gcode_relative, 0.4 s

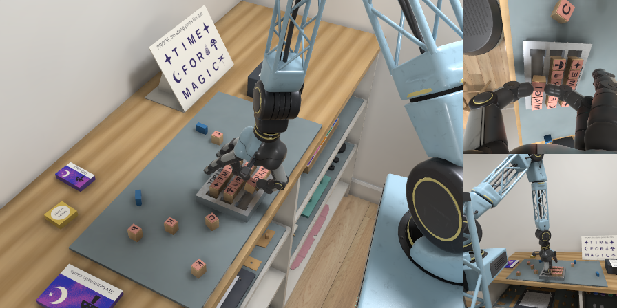R 470 -277 68, 18 -6 -98, 97 -14 19, 18, tips 0 -24 158, 30 105 171, 0 18 160, -30 106 170. Base. Camera 199 599 996, 26 -69 -67, -94 -35 0

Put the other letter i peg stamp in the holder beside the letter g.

G91 G1 X-1.3 Y-1.6 Z-5.4 A0.1 B2.1 C0.0 S3.3
